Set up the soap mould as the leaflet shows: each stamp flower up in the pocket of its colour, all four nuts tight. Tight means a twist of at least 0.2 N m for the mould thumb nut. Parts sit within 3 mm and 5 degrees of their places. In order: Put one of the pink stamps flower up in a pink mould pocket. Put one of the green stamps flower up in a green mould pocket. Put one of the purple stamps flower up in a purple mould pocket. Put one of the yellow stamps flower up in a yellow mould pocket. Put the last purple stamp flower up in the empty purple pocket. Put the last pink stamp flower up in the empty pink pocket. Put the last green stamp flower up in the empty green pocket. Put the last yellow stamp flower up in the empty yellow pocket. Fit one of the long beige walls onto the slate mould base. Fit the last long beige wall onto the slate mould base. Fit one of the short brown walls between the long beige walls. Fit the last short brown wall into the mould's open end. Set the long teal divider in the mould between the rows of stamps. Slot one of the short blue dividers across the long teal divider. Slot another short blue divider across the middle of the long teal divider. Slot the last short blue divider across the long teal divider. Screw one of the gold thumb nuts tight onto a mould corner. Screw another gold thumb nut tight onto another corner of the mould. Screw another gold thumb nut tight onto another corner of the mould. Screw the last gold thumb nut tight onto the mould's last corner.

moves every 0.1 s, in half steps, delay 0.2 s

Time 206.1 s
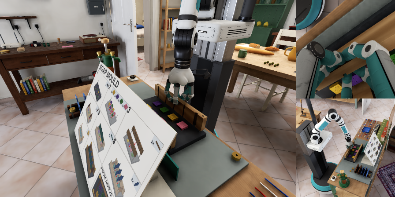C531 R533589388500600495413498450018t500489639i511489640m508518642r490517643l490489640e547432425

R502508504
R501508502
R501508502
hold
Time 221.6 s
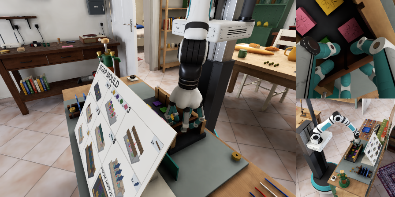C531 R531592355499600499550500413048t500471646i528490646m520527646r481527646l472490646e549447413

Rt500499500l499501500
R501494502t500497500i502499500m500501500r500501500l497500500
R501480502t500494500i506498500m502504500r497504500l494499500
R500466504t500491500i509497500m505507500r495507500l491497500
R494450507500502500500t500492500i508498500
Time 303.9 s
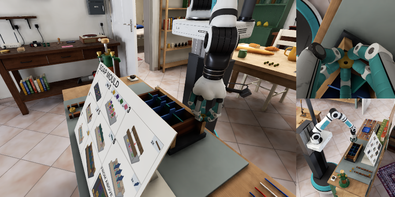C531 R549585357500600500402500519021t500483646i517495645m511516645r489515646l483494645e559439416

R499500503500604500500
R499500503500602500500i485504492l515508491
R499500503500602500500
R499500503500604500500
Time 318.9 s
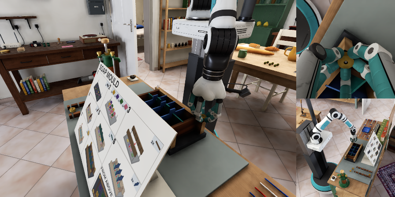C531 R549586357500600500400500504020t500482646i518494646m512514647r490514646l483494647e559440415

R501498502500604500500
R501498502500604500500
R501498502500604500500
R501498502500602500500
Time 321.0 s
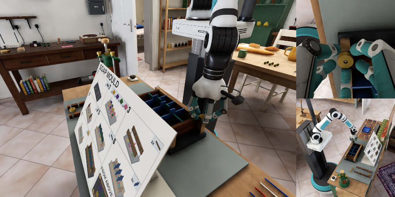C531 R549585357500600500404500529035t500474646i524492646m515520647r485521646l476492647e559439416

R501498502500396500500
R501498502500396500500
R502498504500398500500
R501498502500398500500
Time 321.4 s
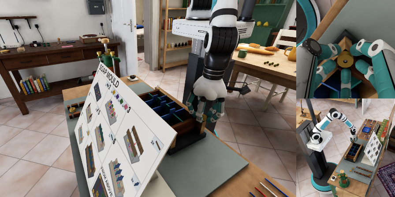C531 R549585357500600500416500445035t500475646i524492646m515520647r486521646l476492647e559439416

R501498502500398500500
R501498502500398500500
R500498504500398500500
R500498504500398500500
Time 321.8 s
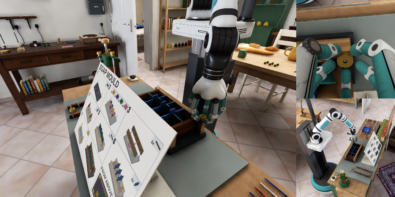C531 R549585357500600500470500405035t500475646i524492646m515520647r486521646l476492647e559439416

R501498502500398500500
R501498502500396500500
R501498502500396500500
R501498502500398500500
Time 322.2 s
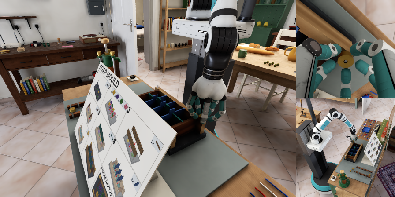C531 R549585357500600500545500411035t500475646i524492646m515520647r486521646l476492647e559439416

R501496502498398501500
R502496504498398501500
R502498504500398500500
R501498502500398500500
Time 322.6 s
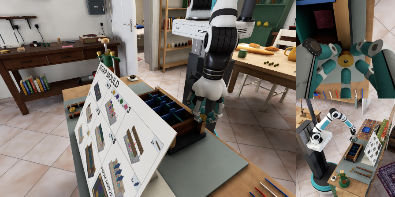C531 R549585357500600500595500468035t500475646i524492646m515520647r486521646l476492647e559439416

R499498503500398500500
R499498503500396500500
R501498502498396501500
R501498502498414501500
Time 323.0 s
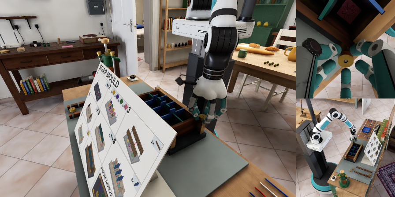C531 R549585357500600500590500544035t500475646i524492646m515520647r486521646l476492647e559439416

R502498504500454500500
hold
hold
Rm500499500l502501499
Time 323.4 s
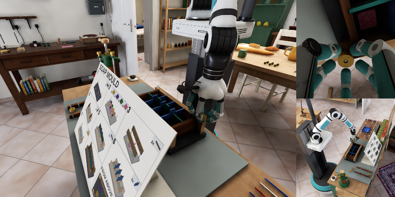C531 R549585357500600500565500576035t500475646i524492646m515520647r486521646l476492647e559439416

R499500503500506500500t500504500i497501500m498496500r502497500l505502499
R499500503500514500500t500507500i493502500m497496500r504494500
R501500502500526500500t500504500i491503500m497496500r505492500l505501500
R501500502498556501500t500504500i496501500m497496500r502496500l504501500
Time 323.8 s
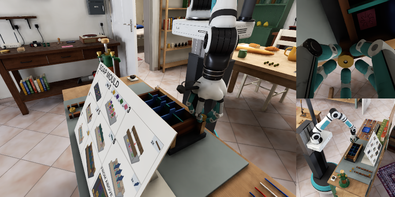C531 R549585357500600500569500573029t500478646i522493646m513518647r487519646l479493646e559439416

R501498502500586500500t500499500m498498500r502496500l504501500
R501498502500598500500t500502499i497501498m498498498r501497498l502501499
R501500502500602500500t500507497i490504495m494493495r506491495l508503496
R501498502500604500500t500512494i484507491m490487491r509486491l514504492
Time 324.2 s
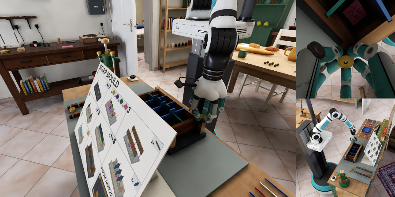C531 R549586357500600500597500524024t500479647i518493647m512516647r489516647l482494647e559440415

R501498502500602500500t500513493i482508489m489486490r510484489l517505490
R501498502500602500500
R501496502500602500500
R501496502500602500500m491486491l515505491
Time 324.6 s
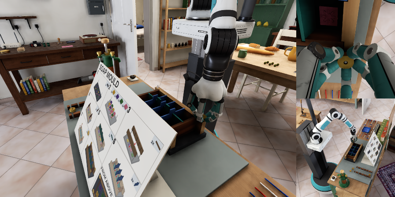C531 R549586357500600500586500449021t500481646i517494646m511515646r491515646l483494646e559440415

R501496502500604500500r509484490
R501496502500604500500
R501496502500602500500
R501496502500602500500
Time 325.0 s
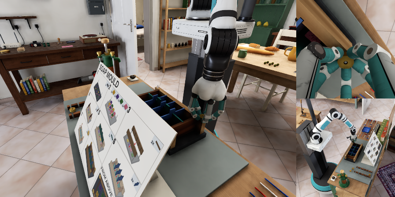C531 R549586357500600500525500403021t500481646i517494646m511515646r491515646l483494646e559440415

R501496502498602501500
R501496502498602501500
R501496502499602498500
R501496502499604498500
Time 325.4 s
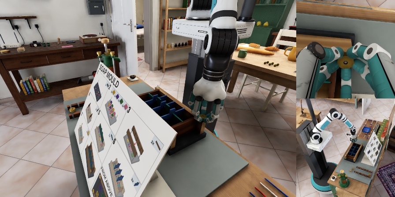C531 R549586357500600500451500413021t500481646i517494646m511515646r491515646l483495646e559440415

R501496502500604500500
R501496502500602500500i484509490r507483490l516503490
R501496502500602500500
R501496502500604500500i485512490m489489492r505481490l517500490
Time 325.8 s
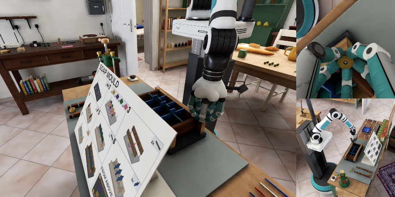C531 R549586357500600500402500482020t500482646i516491646m512513646r492516646l482497646e559440415

R501496502500604500500i486513490r504480490l518499491
R502496504500604500500i487515490m487491492r502479490l518496491
R502496504498604501500i487517490m486492492l519494490
R501496502498604501500i488519490m484494492r500477489l519492490
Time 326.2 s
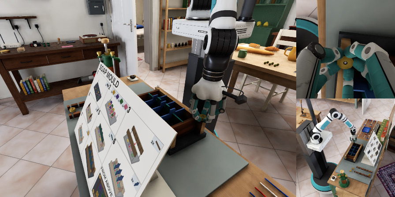C531 R549586357500600500412500548020t500482645i514489646m514511645r494518646l482499645e559440415

R499496503500604500500i489521490m482495492l519489491
R498496501500578500500m480496492l519487492
R499496503500538500500i489522490m478497492
Rm479499492l517498490
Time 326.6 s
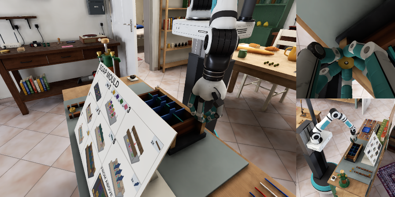C531 R549586357500600500465500594020t500483645i515494645m515509645r491517646l484491646e559440415

Ri488515491r502477488l518504489
R502498504500500500500t501508495i490512492l508513494
Rt501508496i491511493r504476487l506515495
Rt501507496i492510493r505475487l506516495
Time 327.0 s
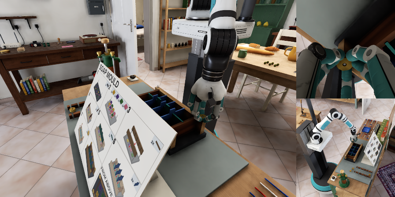C531 R548586356500600500467500594019t500485644i513497645m512510645r489519647l491485643e559440415

Rt501506497i492508494l507517494
Rt501506497r506474486l507518493
Rt501503499i495504497m491497496r506487494l505509497
R507496510t500501500i500501500m499500500r500498500l501501500
R508496512500502500500t500499500i501500500m500501500r499500500l499500500
Rt500499499m499501499l498500500
Rt500499499i500501499m499501499r498500500l497501500
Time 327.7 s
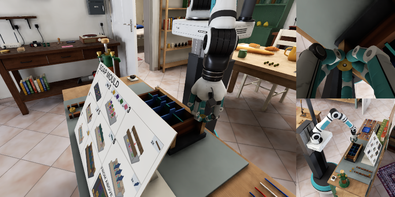C531 R549586356500600499467501595022t500484645i515496646m514511646r489521648l489485644e559440416

Rt500499499i500501499m498501499r499501500l497501500
Rt500496499i502500498m499504499r497503499l495500499
Ri502501498m499504499r498503500l496499500
Rm498504499r499502500
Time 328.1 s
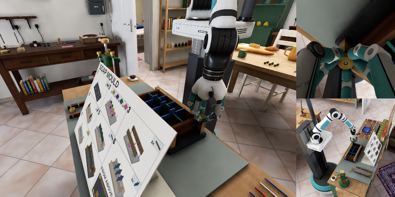C531 R549585356500600499468501595026t500482644i517495646m516512646r488521648l486486644e559439416

Rt500499500l499499500
Rt500501500m500500501
Rm501499501l501500500
Ri498502499
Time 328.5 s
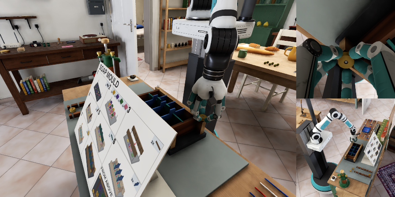C531 R549586357500600500467500595030t500480644i520495645m515516646r486523647l484485644e559439416

Rl501500500
hold
Ri498502499
hold
R502492504t500495501i505499500m502505500r497501499l494502501
R502478504t500490502i511496501m504509501r495504499l488503502
R496460506500498500500t500486502i516493501m506512501r493506499l484502502
R490446511500492500500t500488502i513494502m505511501r494506500l486501502
R477442521500480500500i507496501
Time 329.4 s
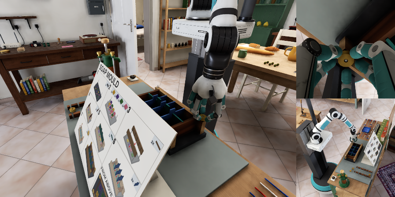C531 R549583357500600500467500594040t500473645i525494645m517521646r483525647l477487645e559437418

R460448533500464500500m502504500l495501501
R444458547500452500500
R433470556500444500500t500499500
R427482561501440502500
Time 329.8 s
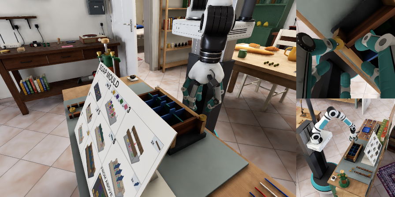C531 R542571362500600499449501586057t500464647i535489646m521529647r479529647l466488646e556428426

R423492563501440502500
R423498563500442500500
R425502562500442500500
R426506564501442502500
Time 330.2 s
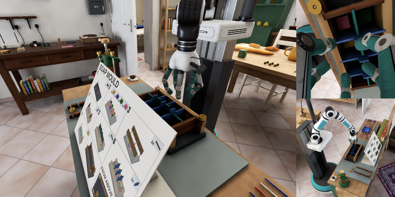C531 R526568375500600499417501555058t500463647i535489646m522530646r478530647l465489647e548424434

R425508562501442502500
R423510563501442502500
R423512563501442502500
R424514565501442502500
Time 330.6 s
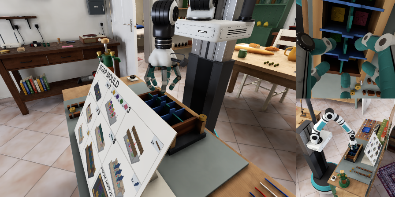C531 R507571390500600499400500509058t500463647i535489646m522530646r478530647l465489647e539424439

R426516564501442502500
R425518562500442500500
R425520562500442500500
R427524561501442502500
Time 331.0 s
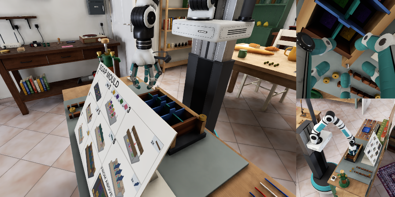C531 R490574404501600499406500466058t500463647i535489646m522530646r478530647l465489647e529426444

R429528561501442502500
R430532560501442502500
R431536557501444502500
R440542551501448502500
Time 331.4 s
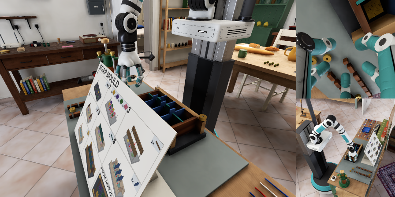C531 R476580415501600500426500433058t500463647i535489646m522530646r478530647l465489647e518432449

R453546541501454502500
R467544530498468501500
R481538517498484501500
R493528508
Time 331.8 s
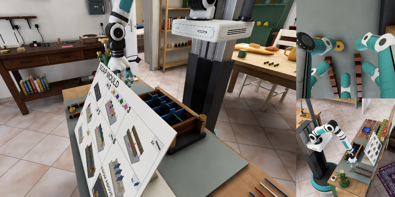C531 R463591426501600500457500410058t500463647i535489646m522530646r478530647l465489647e508440451

R499514503501500502500
hold
hold
hold
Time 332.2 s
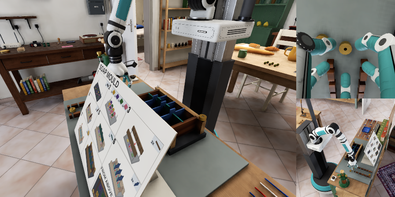C531 R462595427500600500459500409058t500463647i535489646m522530646r478530647l465489647e506443451

R501512502t500503500i498501500m498498500r502497500l503501500
R501526502t500506500i495502500m496495500r504495500l506502500
R501536502t500509500i492503500m494492500r506492500l510503500
R501538502t500511500i490503500m493491500r507491500l511504500
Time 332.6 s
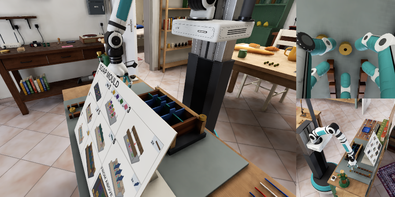C531 R462598427500600500459500409053t500465647i533489646m520528646r480528647l467489647e505446450

R501532502t500512500i489503500m493490500r507490500l512504500
R501520502t500512500i489503500m493490500r507490500l512504500
R501508502t500505500i490503500m496494500r503495500l506502500
Rt500505500i495502500m497495500r504495499l506502499
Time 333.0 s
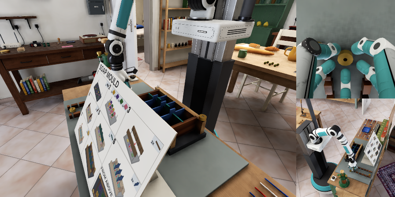C531 R462605427500600500459500409031t500477647i524492646m514519647r486519647l478493647e502451449

Rt500501500i499500500m499498499r501498499l503501499
Rt500506497i494502496m494493495r506493495l510503495
Rt500510494i487504492m490487491r510487491l516505491
Rt500514492i482506489m488483488r512484488l521507487
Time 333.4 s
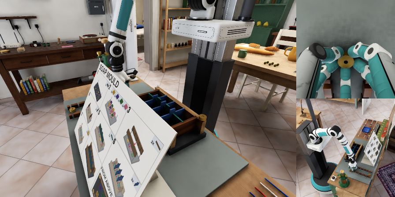C531 R462605427500600500459500409022t500481647i519494647m512516647r489515647l482494648e502451449

Rm488484489r511484489l520507488
hold
Ri483505490
Rm487485489r511485490
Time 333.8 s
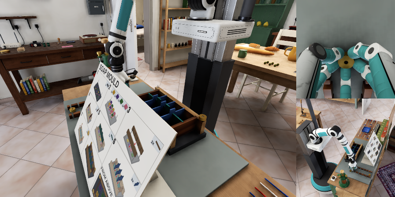C531 R462606427500600500459500409020t500483646i518495646m512515647r490514646l483494647e502452449

hold
hold
R501480502
R501462502500498500500
R504440498500488500500
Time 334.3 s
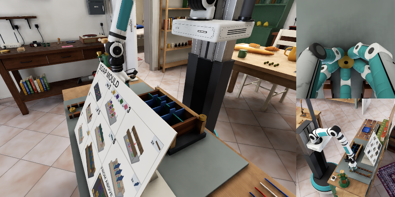C531 R462603426500600500459500409020t500483646i518495646m512515647r490514646l483494647e503450449

R508426490500476500500
R516420471499464503500
R525424454497456503500i483504490l519507489
R534436434495448504500
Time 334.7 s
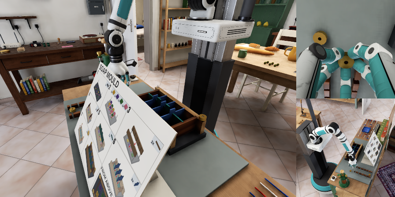C531 R464587422499600499479499402020t500483646i518495646m512515647r490514646l483494647e510439450

R542452422495442504500
R547466420497442503500
R549476419498442505500
R551484418496440506500
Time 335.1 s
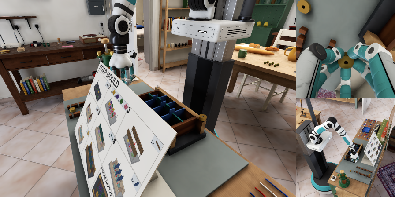C531 R472579407497600496516497401020t500483646i518495646m512515647r490514646l483494647e520432446

R552488420498438505500
R553490422501436506500
R553494423501434506500
R553496423502434504500
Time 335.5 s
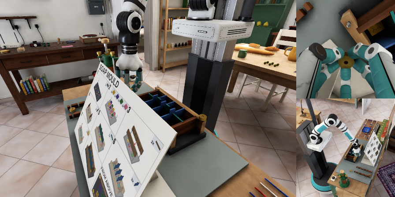C531 R485576386494600494565499424020t500483646i518495646m512515647r490514646l483494647e528431438

R554498425503432503500
R554500430503430503500i483503491m486486489
R553500432503428503500
R551500433505428502500
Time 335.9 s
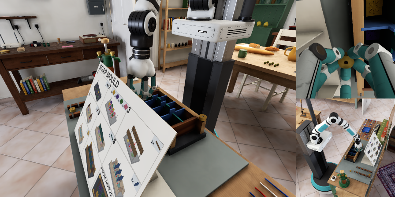C531 R497576370495600494594503467020t500483646i518494646m511515647r490514646l483494647e534434430

R551500433505428502500
R552504435504426500500
R551504438506426499500
R548504441506426499500
